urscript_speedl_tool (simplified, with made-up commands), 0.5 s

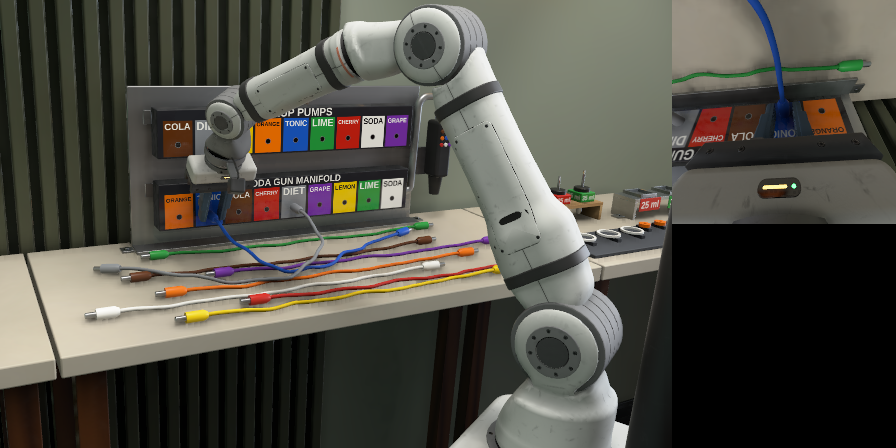R -206 350 1222, -23 87 43, -89 0 -46, 24. Base. Camera 421, 1 28 96, 100 -5 0

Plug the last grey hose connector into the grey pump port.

speedl(in_tool([0.022, 0.051, -0.082, -0.12, 0.01, -0.22]), a=5)
rq_move(200)
set_base([0.000, 0.000, 0.000])
